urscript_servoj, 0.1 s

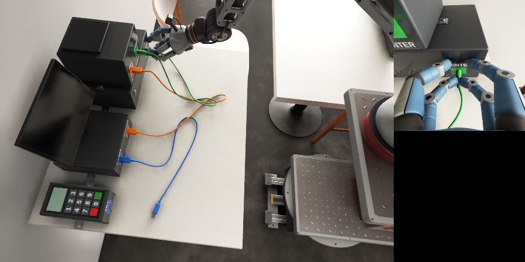R joints 33 65 97 136 46 -75, 906 -297 63, 86 3 -50, 3 -100 -1, 27, tips 18 -21 146, 18 22 145, -18 5 145, -18 -10 146. Torso joints 511. Camera 712 311 759, 1 -41 -91, -99 -11 4
servoj([0.5796, 1.1342, 1.6921, 2.3753, 0.7965, -1.3066])
rq_move(201)
set_thumb([0.018, -0.021, 0.146])
set_index([0.018, 0.022, 0.145])
set_middle([-0.018, 0.005, 0.145])
set_ring([-0.018, -0.010, 0.146])
set_torso([0.511])

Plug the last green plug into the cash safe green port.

servoj([0.5794, 1.1372, 1.6902, 2.3755, 0.8028, -1.3214])
rq_move(196)
set_thumb([0.019, -0.022, 0.147])
set_index([0.018, 0.024, 0.149])
set_middle([-0.018, -0.008, 0.139])
set_ring([-0.018, 0.004, 0.141])
